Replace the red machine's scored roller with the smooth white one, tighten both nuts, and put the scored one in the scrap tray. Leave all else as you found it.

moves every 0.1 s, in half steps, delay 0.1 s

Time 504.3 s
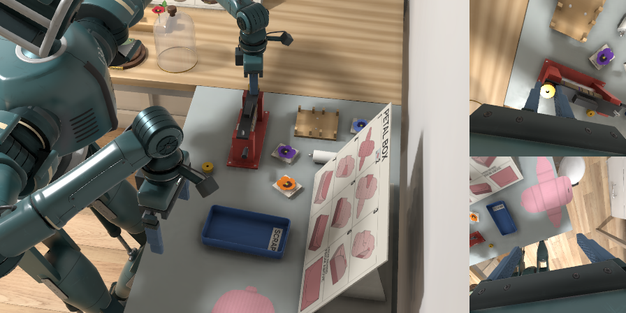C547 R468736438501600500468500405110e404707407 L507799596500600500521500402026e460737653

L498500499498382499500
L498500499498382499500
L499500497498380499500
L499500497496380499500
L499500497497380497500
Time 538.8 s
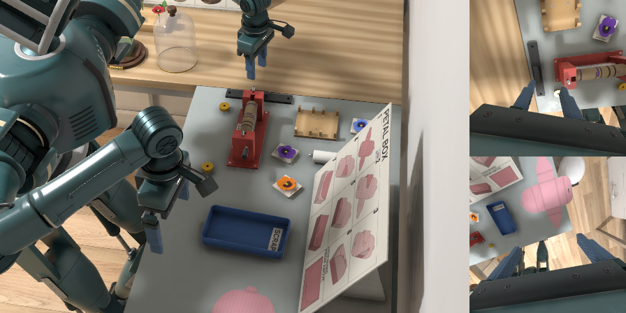C547 R468736438501600500468500405110e404706407 L508791603501600500437501422048e455737656

L482484414501596503500e556518472
L482502414501598503500e558516467
L483522416500596500500
L484542421500590500500
L485560438500570500500
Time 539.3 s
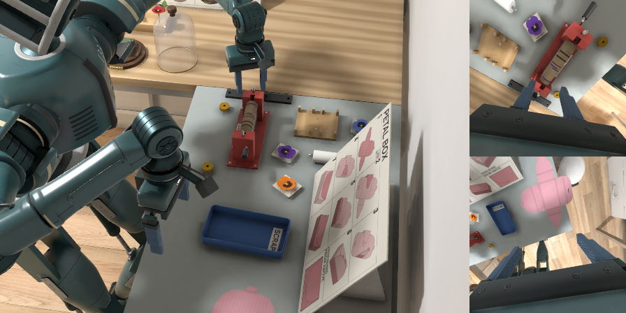C547 R468736438501600500468500405110e403706407 L504793581500600500400500496048e469743647

L490568460500546500500
L495564481500522500500
L498554493
L500538500
L500526500
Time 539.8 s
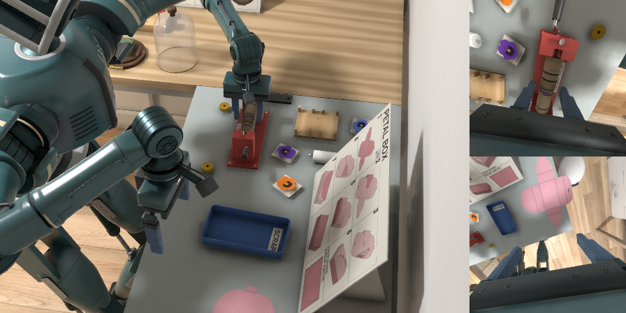C547 R468736438501600500468500405110e403706407 L503808576500600500401500517048e472748644

L500514500
hold
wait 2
L499500502500500500474
hold
L500500500
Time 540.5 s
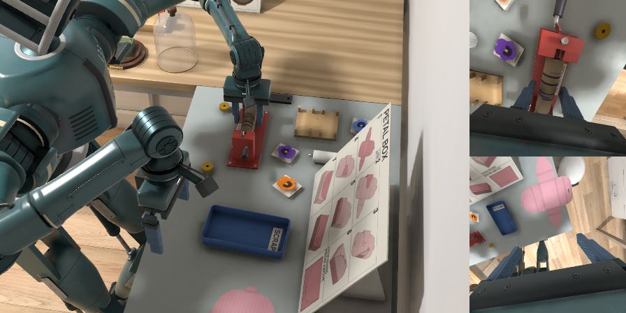C547 R468736438501600500468500405110e403706407 L503809576500600500401500517038e472749644

hold
hold
hold
L500496500
L500490500
L500480500
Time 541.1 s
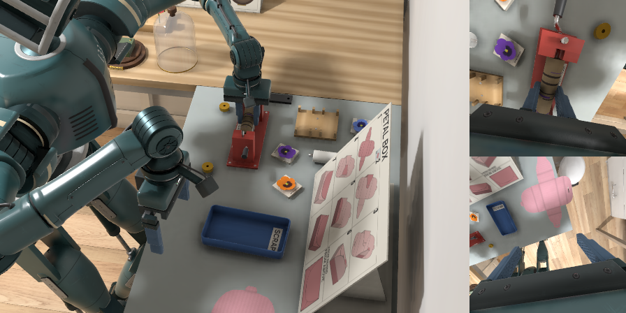C547 R468736438501600500468500405110e403706407 L503809576500600500401500517029e472749644

L500470500
L500460500
L500452500
L497444490500508500500
L494440472500526500500
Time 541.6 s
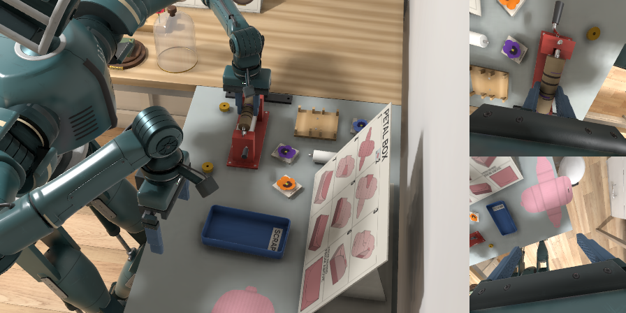C547 R468736438501600500468500405110e404706407 L503798575500600500402500519029e473746644

L489438446500550500500
L483442427500570500500e554496444
L480450415500582500500e561492431
L478462408501588498500e562500417
L477478405503590499500e559506409
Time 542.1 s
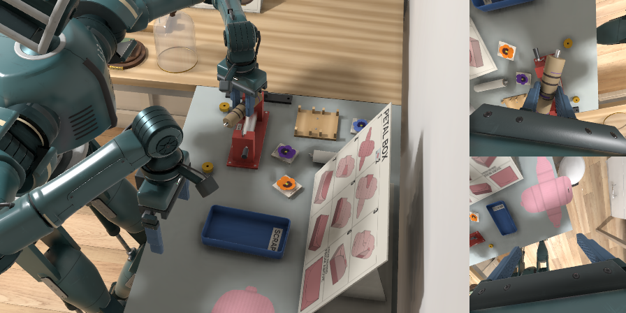C547 R468736438501600500468500405110e403706407 L498784557500600500431500573029e486745629

L478494401500592500500e551506408
L477518405500590500500
L479544410500584500500
L481570426500570500500
L487594446498554499500
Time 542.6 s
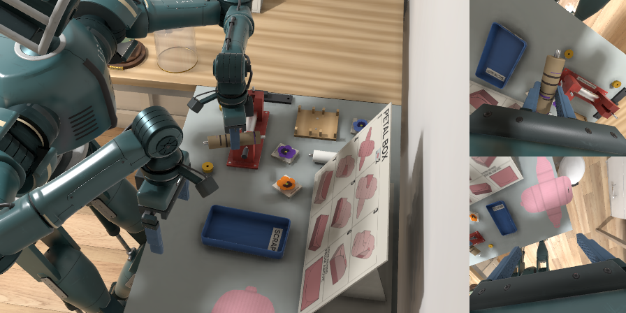C547 R468736438501600500468500405110e403706407 L493792533500600500500500600029e496750607

L490602466498536499500
L494600483498518499500
L498584493
L501566498
L500548500500500500500
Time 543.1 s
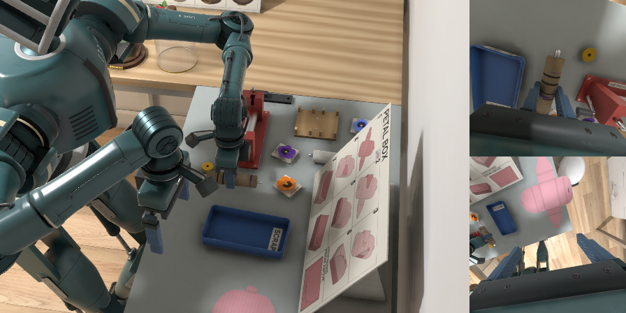C547 R468736438501600500468500405110e403706407 L492815528500600500517500599029e494761603

L500538500
L500530500
L500520500
L499514502
hold
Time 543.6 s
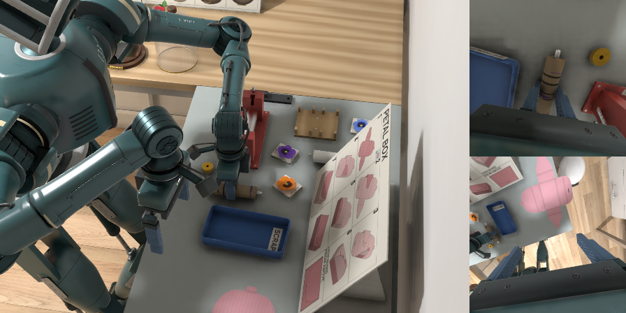C547 R468736438501600500468500405110e403706407 L492822528500600500517500599029e493764603

L500502500500500500519
hold
hold
hold
hold
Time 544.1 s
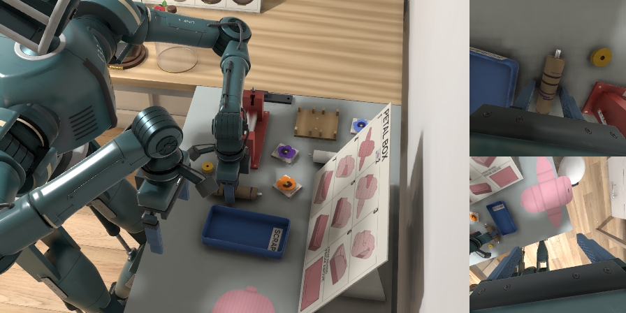C547 R468736438501600500468500405110e403706407 L492822528500600500517500599048e493764603

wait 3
L500492500
L500484500
L500474500
L500468500
L500458500
L504448501
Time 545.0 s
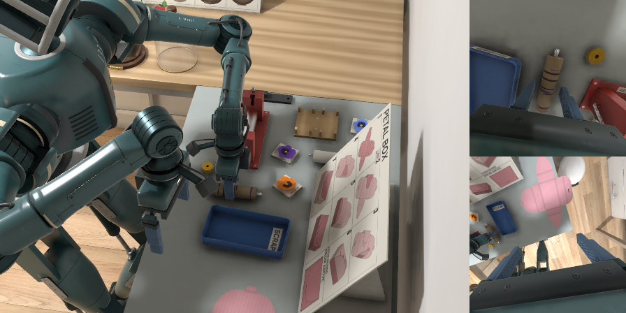C547 R468736438501600500468500405110e403706407 L492816528500600500517500599048e494761603

L519436505
L538426508
L562430522
L584440537
L597458548496500500500
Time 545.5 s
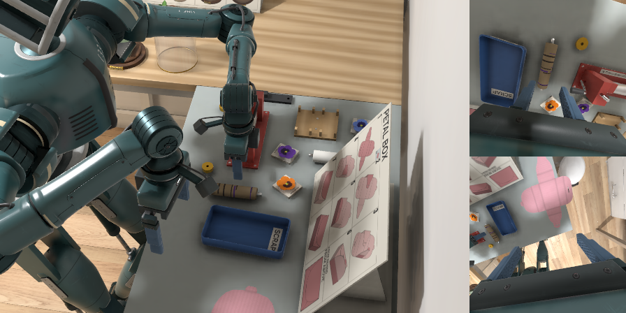C547 R468736438501600500468500405110e403706407 L502799531500600499517501599048e496752607

L604478553493502502500
L605496556491502501500
L607508557491502501500
L603520555490500503500
L604528553489500502500e496500511
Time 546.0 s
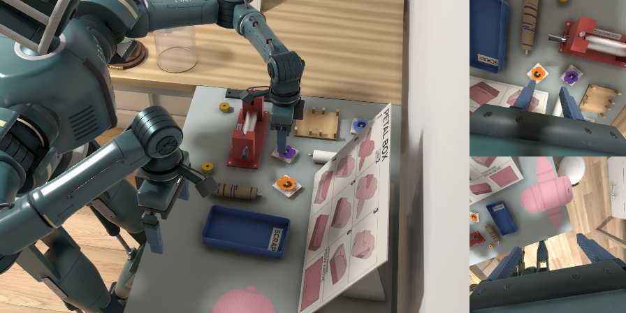C547 R468736438501600500468500405110e403706407 L528796546498600492519508598048e493750615

L603538551491502501500
L599546543494502500500
L590556528496502499500
L580560516
L554548499
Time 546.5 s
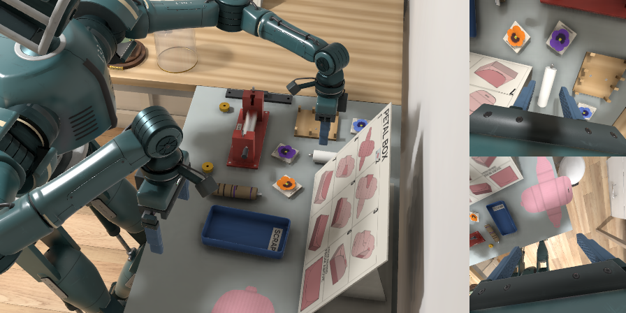C547 R468736438501600500468500405110e403706407 L553807557496599485519516597048e495753608

L528532489
L511518489
hold
hold
hold
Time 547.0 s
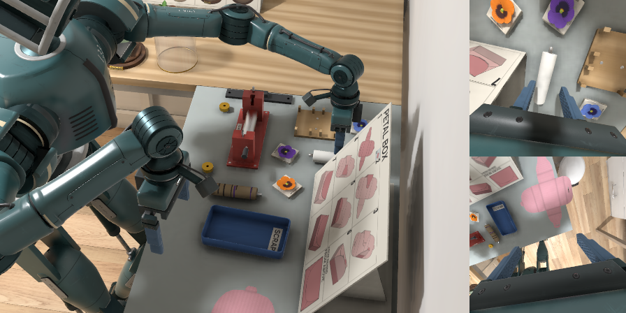C547 R468736438501600500468500405110e403706407 L558813556497599485519516597048e496754603

Re501510503 L497508492e501514498
L495516485
L494524483499500502500
L497526486
L497528492
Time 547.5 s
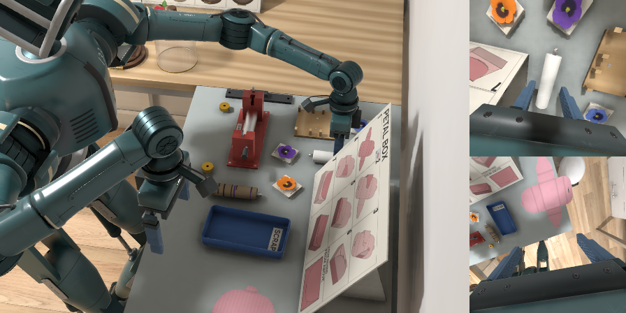C547 R468736438501600500468500405110e404707407 L557818553497599484519516597048e496757601

L498524495
L499518497
L499514497
L501508498
hold
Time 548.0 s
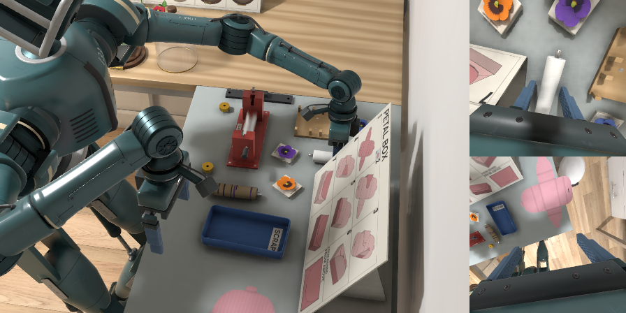C547 R468736438501600500468500405110e404707407 L557822552497599485519516597048e496759600

hold
hold
L499500502
L501500503500498500474
L501500503
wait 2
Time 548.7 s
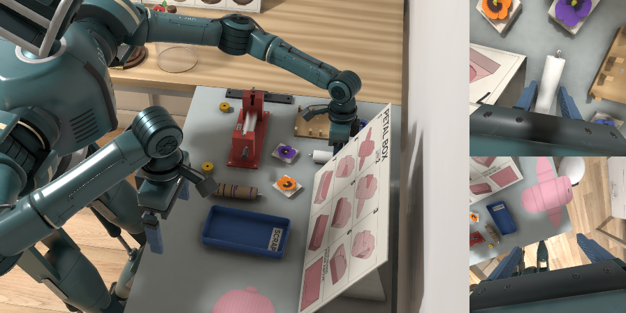C547 R468736438501600500468500405110e404707407 L557822552497599484518516597035e496759600

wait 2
L500498500500500500492
L500496500
L499490502
L501482503
L499476504
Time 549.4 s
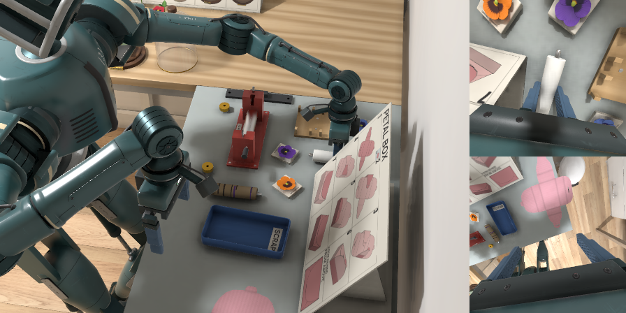C547 R468736438501600500468500405110e404707407 L557821553497599485518516597030e496759601

L487464512
L470452523500498500500
L444442534499488502500
L418438541500474504500e468476599
L403442544503448508500
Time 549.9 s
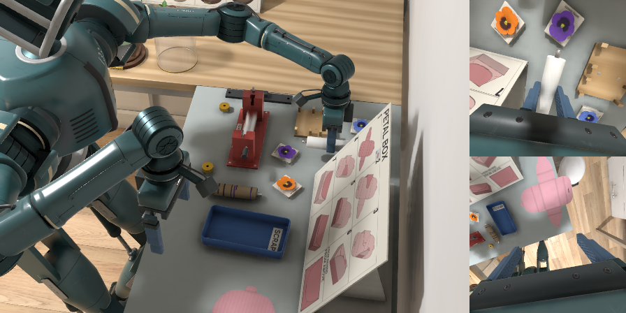C547 R468736438501600500468500405110e404708407 L549810558498599485513516598030e492755617

L397452544507426509500
L399464540511408511500
L401472539511400511500
L404478538512394509500
L408482537510394506500
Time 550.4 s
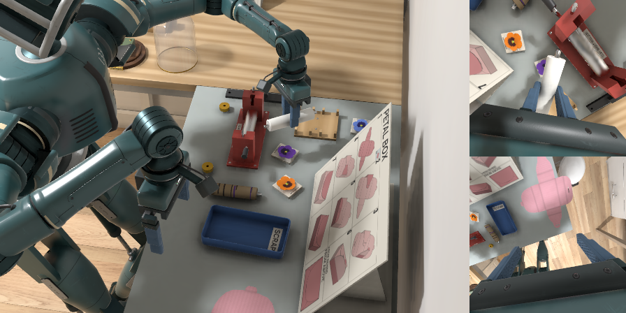C547 R468736438501600500468500405110e404708407 L524799568500600492443506582030e481750635

L412490532509396505500e464482544
L420496529507406503500
L438504521504432501500
L461510513501462503500
L481508505499484502500
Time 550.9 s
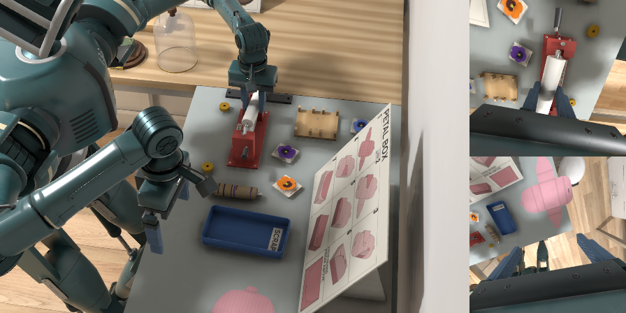C547 R468736438501600500468500405110e404708407 L504798575501600500402501520030e473748644

hold
hold
hold
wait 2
L500504500
L500508500
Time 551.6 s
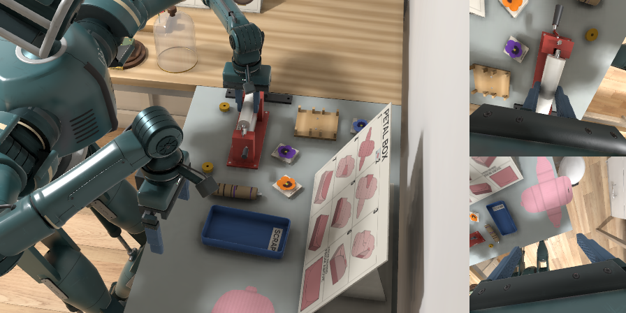C547 R468736438501600500468500405110e404708407 L503799576500600499401500516030e472748644

L500510500
L500510500500502500500
L500512500
L500512500
L500510500
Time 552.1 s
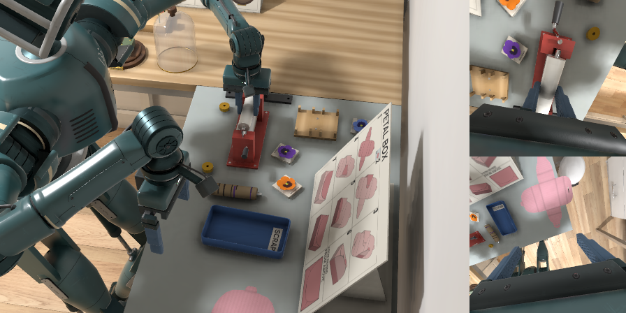C547 R468736438501600500468500405110e404708407 L503802576500600500402500517030e472748644

L500510500
L500512500
L500512500
L500512500
L500512500
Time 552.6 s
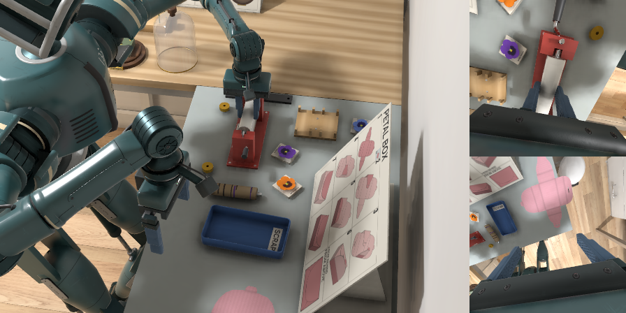C547 R468736438501600500468500405110e404708407 L503805576500600499401500516030e472749644

L498512499
L498512499
L498512499
L497510501
L497510501
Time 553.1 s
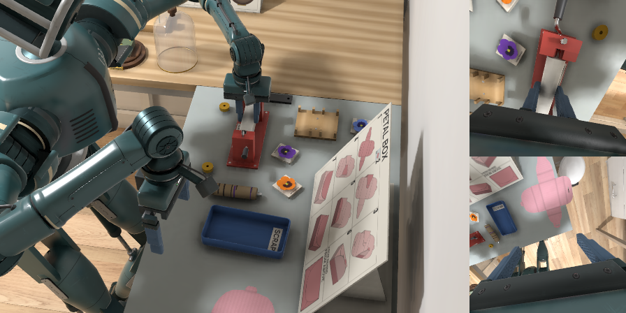C547 R468736438501600500468500405110e404708407 L503808576500600499401500516030e472750644

L497512501
L498512499
L498510499
L500500500500500500500
hold
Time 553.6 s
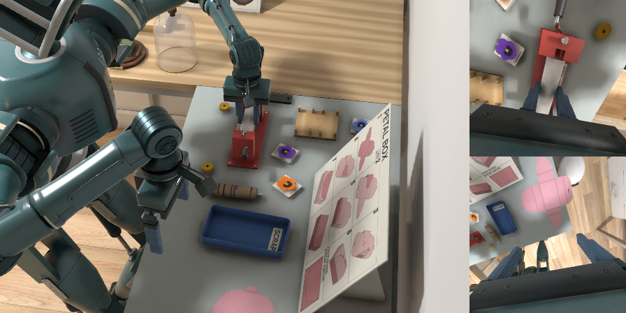C547 R467736438501600500468500405110e404708407 L503809576501600500401501517030e472751644

hold
hold
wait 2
L498500499499500502519
hold
hold
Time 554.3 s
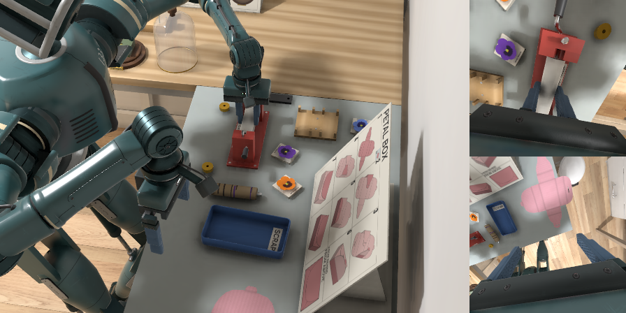C547 R468736438501600500468500405110e404708407 L503809576500600500401500517036e472751644

hold
hold
L500492500
L499482502
L499468502
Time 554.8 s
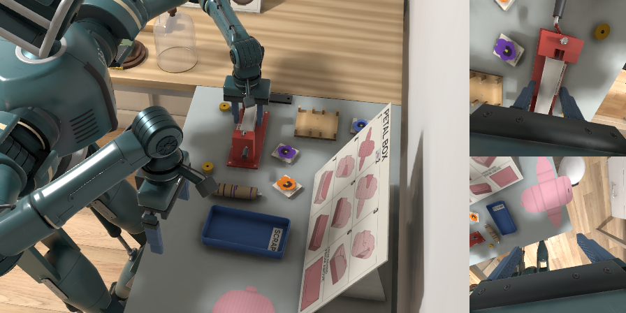C547 R468736438501600500468500405110e404708407 L503808576500600500401500517049e472750644

L501458503500498500489
L505454515500484500500
L508456533500466500500
L512458556500442500500
L514462574500422500500
